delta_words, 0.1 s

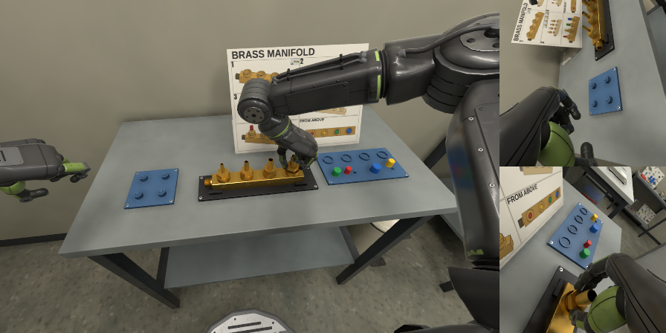R 117 397 375, 0 100 0, 100 0 9, 25, tips 14 26 124, 24 65 125, 7 66 126, -10 42 56, -22 42 51. L -368 325 245, -23 93 29, -80 0 -61, 22, tips 17 -21 106, 17 -73 107, 6 -43 74, -10 -40 66, -21 -39 60. Base. Head -7 47. Camera 1347, 0 74 68, 100 0 0

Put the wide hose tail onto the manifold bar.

R left 1 tipaway 0 close 13t500499500i500501500m500501500r500500500l500500500 L right 0 open 1t500500500i500500500m500500499r500500500l500500500 B500500500 E500500
